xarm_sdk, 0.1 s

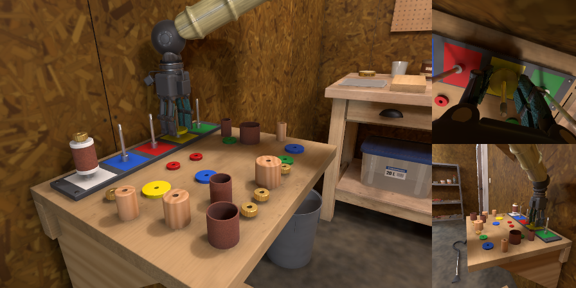R 889 -505 925, 0 0 -100, -42 -91 0, 54. Base. Camera 631 208 1165, 19 -91 -37, -98 -19 -4
arm.set_servo_cartesian([888.8, -504.5, 924.7, -179.9, -0.2, -25.1])
arm.set_gripper_position(406)
base.move(0.0, 0.0, 0.0)

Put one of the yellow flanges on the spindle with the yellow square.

arm.set_servo_cartesian([889.0, -505.1, 922.9, -179.8, -0.2, -25.1])
arm.set_gripper_position(520)
base.move(0.2, 0.0, 0.0)
